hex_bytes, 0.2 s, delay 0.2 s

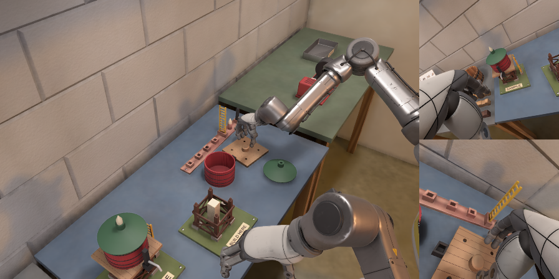R 137 907 1077, 0 100 0, -57 0 82, 48, tips 13 18 134, 25 82 135, 6 83 136, -11 83 131. L 94 638 370, 0 100 0, 97 0 -24, 104, tips 9 10 133, 25 -112 135, 6 -113 135, -11 -113 131. Base. Camera 969, 0 64 77, 100 1 0

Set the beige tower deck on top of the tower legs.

8157F4801800800800897800800800800800800800800800800800800800800800800800800000800800800800800800800800800800800800800800800
